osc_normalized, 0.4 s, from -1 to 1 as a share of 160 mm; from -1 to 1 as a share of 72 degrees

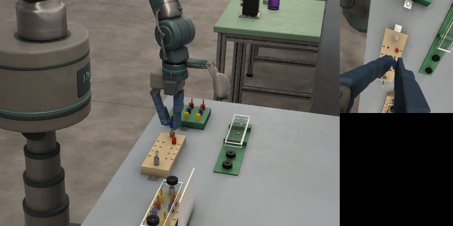R 478 -308 94, 2 0 -100, 99 -14 2, 11. Camera 601 -1638 752, -9 90 -43, 99 11 3

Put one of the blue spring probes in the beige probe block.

[0.004, -0.033, -0.141, 0.000, 0.000, 0.000, 0.82]
